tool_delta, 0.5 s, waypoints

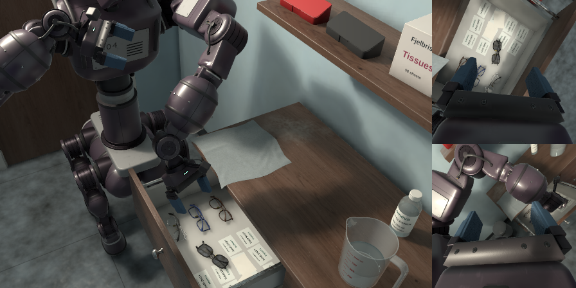R -234 570 1008, 92 38 2, -9 27 -96, 94. L -57 934 808, 42 83 -36, -66 1 -75, 94. Camera 1826, 1 67 74, 100 -1 0

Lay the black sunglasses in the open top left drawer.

R499501500500500500500 L500520456501500500500
